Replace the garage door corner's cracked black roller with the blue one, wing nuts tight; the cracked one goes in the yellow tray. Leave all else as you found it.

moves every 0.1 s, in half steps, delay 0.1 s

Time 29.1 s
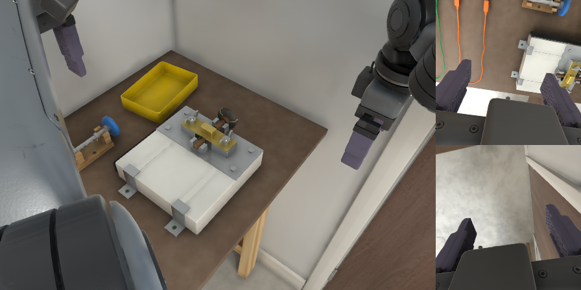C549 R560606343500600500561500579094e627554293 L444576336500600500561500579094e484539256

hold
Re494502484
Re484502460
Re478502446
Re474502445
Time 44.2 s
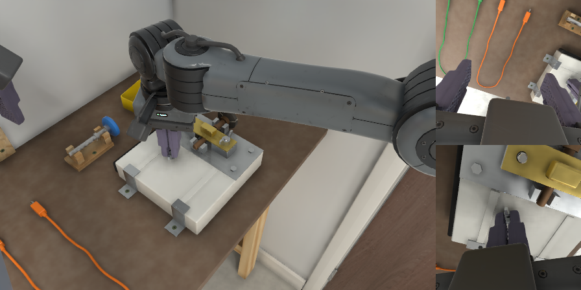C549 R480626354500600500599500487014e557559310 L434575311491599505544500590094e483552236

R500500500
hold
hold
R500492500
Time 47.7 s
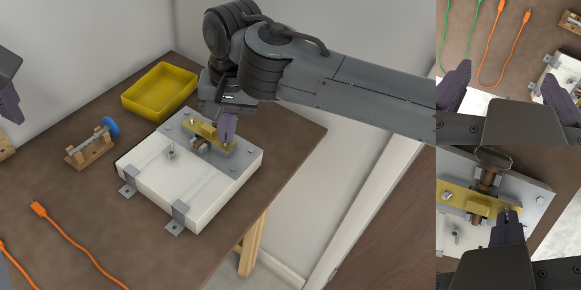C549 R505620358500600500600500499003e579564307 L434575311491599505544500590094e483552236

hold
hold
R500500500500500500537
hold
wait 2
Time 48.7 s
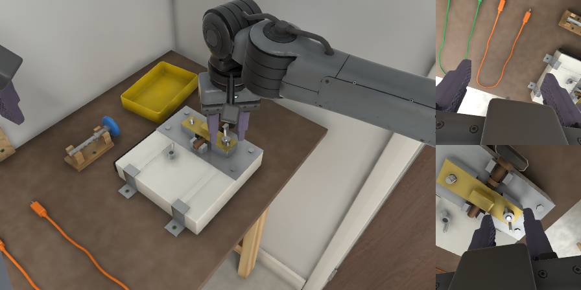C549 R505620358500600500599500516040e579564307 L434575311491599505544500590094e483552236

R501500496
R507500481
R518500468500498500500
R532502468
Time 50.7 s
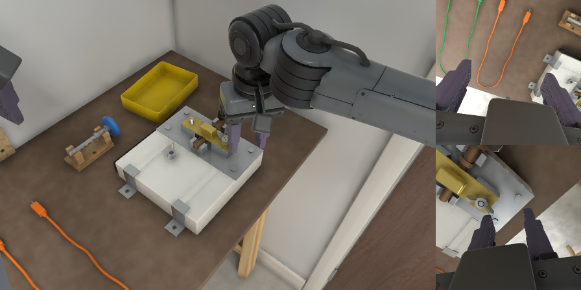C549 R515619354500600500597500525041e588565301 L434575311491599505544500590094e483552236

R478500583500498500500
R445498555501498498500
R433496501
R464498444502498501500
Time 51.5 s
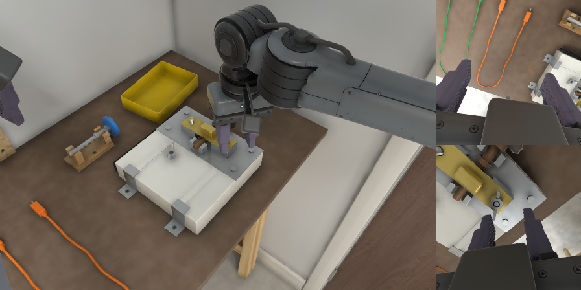C549 R511619352500600501596500529040e585564304 L434575311491600504544500590094e483552236

R538500536498498499500
R508500565500498500500
R474498582500496500500
R444496550
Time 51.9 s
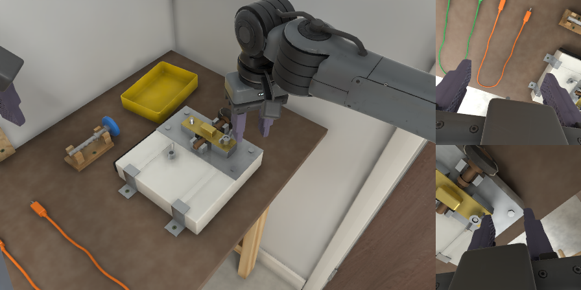C549 R515620362500600499595501531040e585565302 L434576311491600505544500590094e483552236

R432498497502498499500
R465500442502498501500
R507500417499498502500
R540502433500496500500
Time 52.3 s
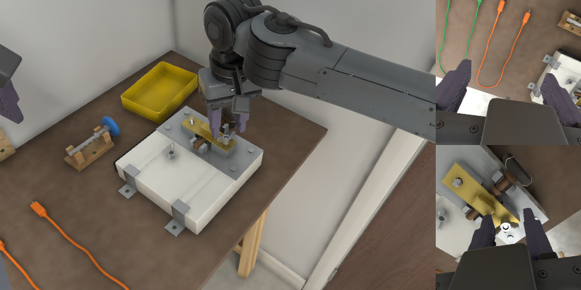C549 R506619359500600500594500533040e578564308 L433575311491599505544500590094e483552236

R552502471500496500500
R546500513
R535500537498498499500
R504500566499496498500
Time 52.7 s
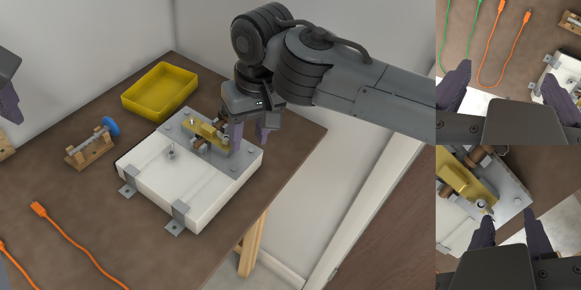C549 R516619355499600500594500535041e588565301 L434575311491599505544500590094e483552236

R468498580
R440496549502498501500
R435498496502498501500
R467500455
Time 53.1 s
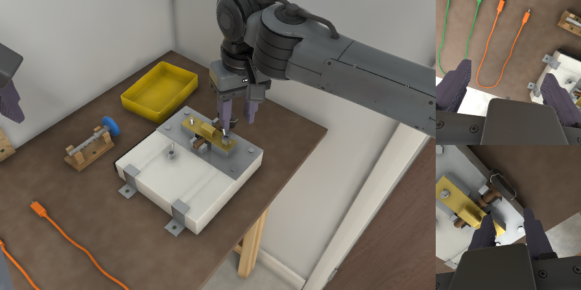C549 R508619366500600500593500538040e578564308 L434575312491599505544500590094e483552236

R501500446
R507502462
R493502481
hold
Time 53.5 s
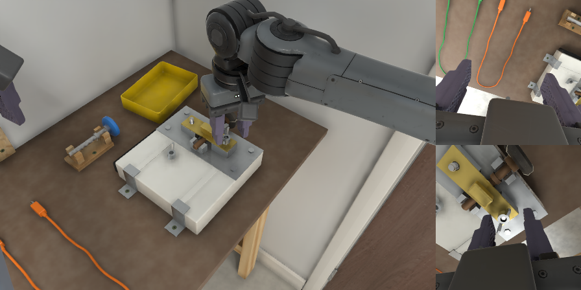C549 R506619358500600500593500538040e580564306 L434576311491600504544500590094e483552236

R496500501
hold
hold
R499498502500500500460
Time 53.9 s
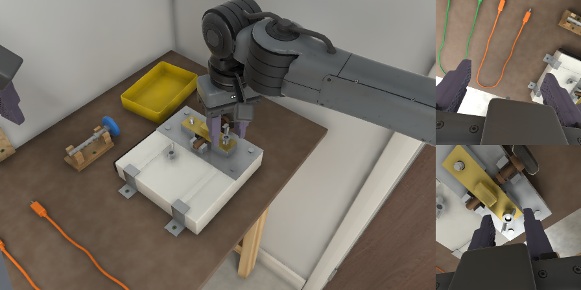C549 R505619358500600500593500538040e579564306 L434575311491599505544500590094e483552236

hold
R500500500
hold
hold
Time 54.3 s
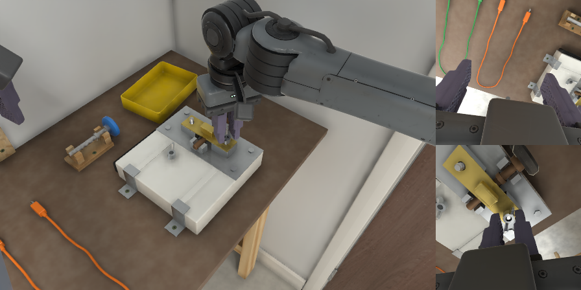C549 R505619358500600500593500538012e579564306 L434575311491599505544500590094e483552236

hold
hold
R500496500
R500492500
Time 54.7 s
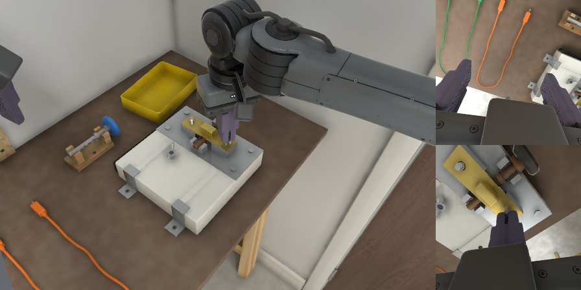C549 R505619358500600500593500538003e579564306 L434575311491599505544500590094e483552236

R500490500
R500490500
R500494500
hold
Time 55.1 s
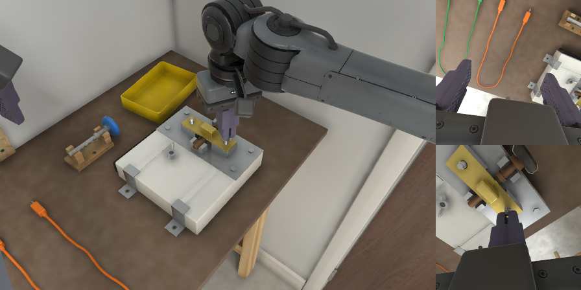C549 R505617358500600500593500538003e579564307 L434575311491599505544500590094e483552236

hold
R500494500
R497492497
R482496484
R463504469
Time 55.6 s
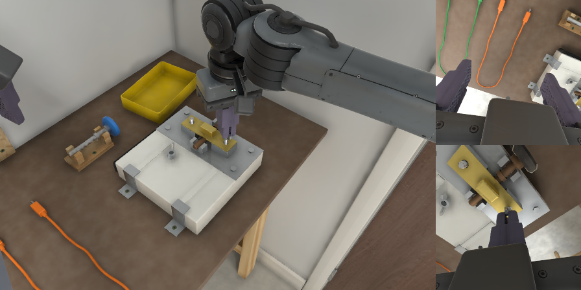C549 R505616357500600500593500538003e579564307 L434575311491599505544500590094e483552236

R450516456
R449526454
R455536460
R467540470499500502500
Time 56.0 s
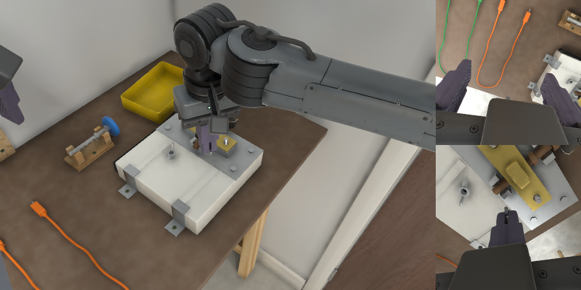C549 R495619349501600500593499538003e575564307 L434575311491599505544500590094e483552236

R482532484
R495520496
hold
R502502501
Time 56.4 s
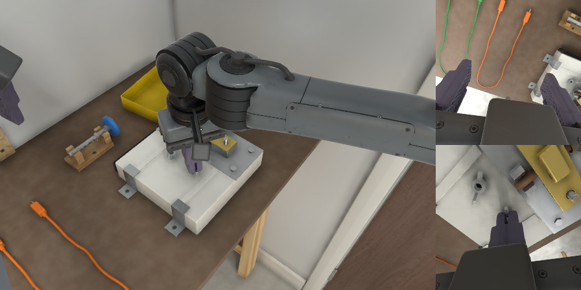C549 R491626345500600500593500538003e571563306 L434575311491599505544500590094e483552236

hold
hold
R502502499500500500527
hold
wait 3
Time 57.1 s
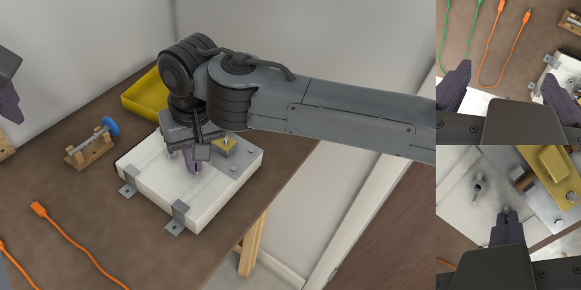C549 R491626345499600500593501538004e571563305 L434575311491599505544500590094e483552236

R500502500
hold
hold
R500492500
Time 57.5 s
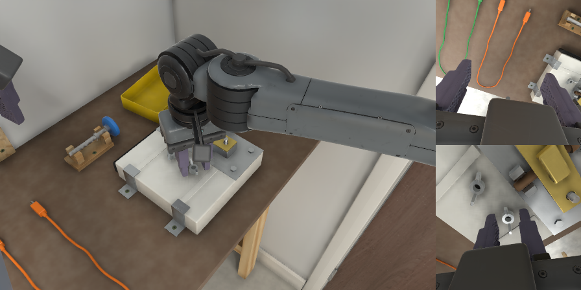C549 R491626345500600500593500538030e571563305 L434575311491599505544500590094e483552236

R500478500
R504470509500492500500
R508470523500478500500
R510472536500468500500
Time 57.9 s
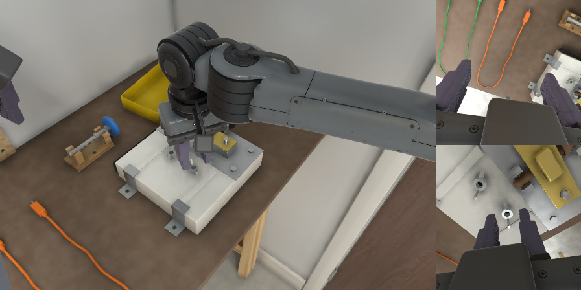C549 R491622346500600500591500542030e572563306 L434575311491599505544500590094e483552236

R513478543501466498500
R514484546500466500500
R516488546500466500500
R514494546500466500500
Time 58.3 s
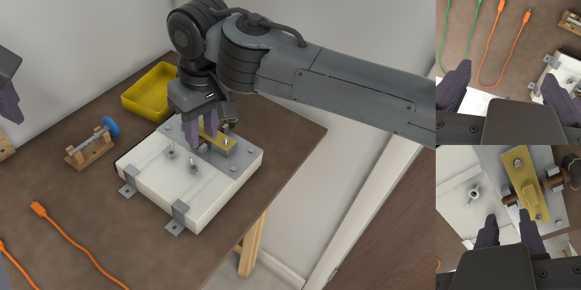C549 R494617356500600500577500564030e572563309 L434575311491599505544500590094e483552236

R512504545500466500500
R509514534500474500500
R506526514
R501528502
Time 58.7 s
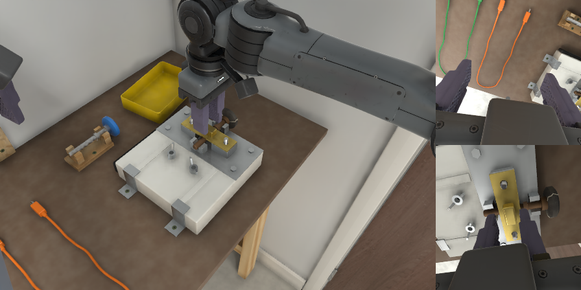C549 R497619364500600499561501579030e570562311 L434575311491599505544500590094e483552236

R500520500
R500510500502500501500
hold
hold
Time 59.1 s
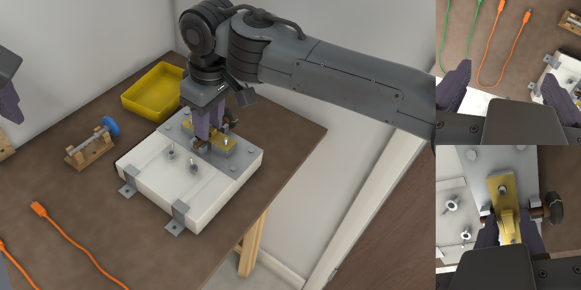C549 R497623364500600500561500579030e570562311 L434575311491599505544500590094e483552236

hold
R500500500500500500470
hold
hold
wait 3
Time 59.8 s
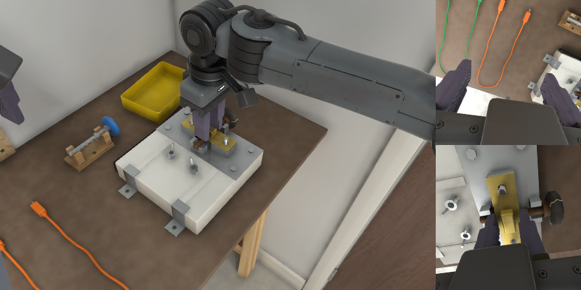C549 R497623364500600500561500579022e570562311 L434575311491599505544500590094e483552236

hold
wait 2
R500492500
R500482500
R500474500
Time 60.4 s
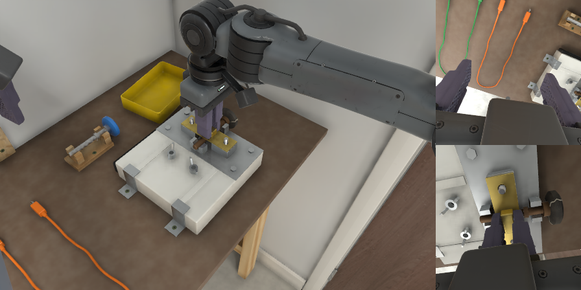C549 R497622364500600500561500579016e570562311 L434575311491599505544500590094e483552236

R497472497
R485480481
R469488462
R457496446
